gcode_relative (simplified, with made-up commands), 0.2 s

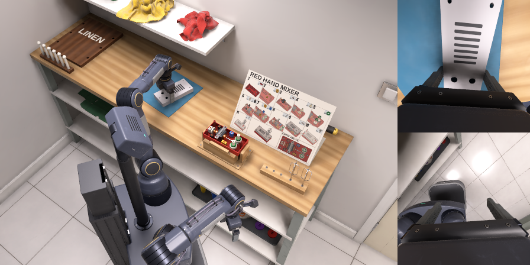R 296 -241 67, 0 0 -100, -1 -100 0, 110. L 242 552 32, 0 0 -100, 31 -95 0, 89. Base. Camera 17 -838 1484, 17 60 -79, 95 -30 -2

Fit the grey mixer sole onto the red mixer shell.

T1 G91 G1 X0.1 Y0.4 Z0.1
T2 G91 G1 X6.1 Y-14.0 Z25.9 A0.0 B0.3 C3.8 S81.5
